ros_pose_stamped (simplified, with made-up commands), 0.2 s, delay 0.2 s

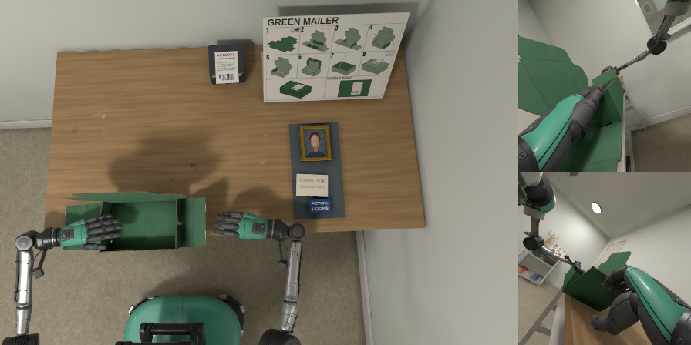R 540 -249 866, 8 81 -58, 6 57 82, 52, tips 15 13 125, 21 80 125, 4 80 125, -13 81 122, -27 83 109. L 510 135 803, -4 -63 -78, -24 76 -60, 29, tips 54 -104 74, 27 -144 97, 4 -153 102, -17 -145 98, -39 -123 85. Base. Camera 526 -355 1928, 18 0 -98, 0 -100 0
right_pose: {position: {x: 0.5399, y: -0.2493, z: 0.8662}, orientation: {x: 0.048, y: 0.886, z: 0.460, w: 0.022}}
right_gripper: {position: 0.0523}
right_thumb: {thumb_x: 0.0152, thumb_y: 0.0129, thumb_z: 0.1246}
right_index: {index_x: 0.0208, index_y: 0.0803, index_z: 0.1251}
right_middle: {middle_x: 0.0038, middle_y: 0.0801, middle_z: 0.1253}
right_ring: {ring_x: -0.0126, ring_y: 0.0806, ring_z: 0.1220}
right_little: {little_x: -0.0271, little_y: 0.0832, little_z: 0.1091}
left_pose: {position: {x: 0.5100, y: 0.1352, z: 0.8026}, orientation: {x: 0.106, y: -0.936, z: 0.329, w: 0.059}}
left_gripper: {position: 0.0291}
left_thumb: {thumb_x: 0.0544, thumb_y: -0.1042, thumb_z: 0.0740}
left_index: {index_x: 0.0266, index_y: -0.1436, index_z: 0.0970}
left_middle: {middle_x: 0.0038, middle_y: -0.1530, middle_z: 0.1022}
left_ring: {ring_x: -0.0173, ring_y: -0.1446, ring_z: 0.0977}
left_little: {little_x: -0.0393, little_y: -0.1226, little_z: 0.0854}
base: {forward: 0.0000, left: 0.0000, turn_left: 0.000}

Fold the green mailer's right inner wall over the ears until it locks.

right_pose: {position: {x: 0.5424, y: -0.2220, z: 0.8652}, orientation: {x: 0.056, y: 0.878, z: 0.475, w: 0.025}}
right_gripper: {position: 0.0528}
right_thumb: {thumb_x: 0.0153, thumb_y: 0.0128, thumb_z: 0.1246}
right_index: {index_x: 0.0208, index_y: 0.0808, index_z: 0.1256}
right_ring: {ring_x: -0.0127, ring_y: 0.0807, ring_z: 0.1220}
left_pose: {position: {x: 0.5139, y: 0.1352, z: 0.7932}, orientation: {x: 0.116, y: -0.936, z: 0.324, w: 0.073}}
left_gripper: {position: 0.0302}
left_thumb: {thumb_x: 0.0538, thumb_y: -0.1028, thumb_z: 0.0763}
left_middle: {middle_x: 0.0039, middle_y: -0.1528, middle_z: 0.1023}
left_ring: {ring_x: -0.0174, ring_y: -0.1447, ring_z: 0.0975}
left_little: {little_x: -0.0428, little_y: -0.1194, little_z: 0.0886}
